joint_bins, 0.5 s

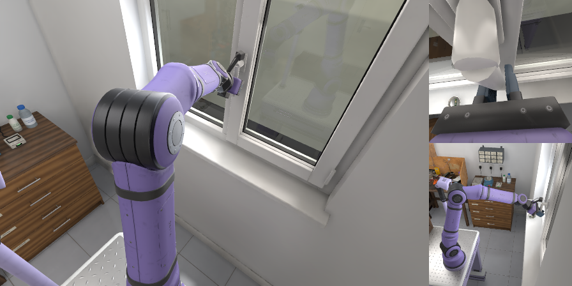R joints -45 13 -24 99 -47 21 -120, 878 154 1381, 84 -1 -55, 1 -100 4, 18. Camera 186 -204 1816, 62 38 -69, 58 -82 6

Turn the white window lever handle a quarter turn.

120 128 120 128 86 158 108 0
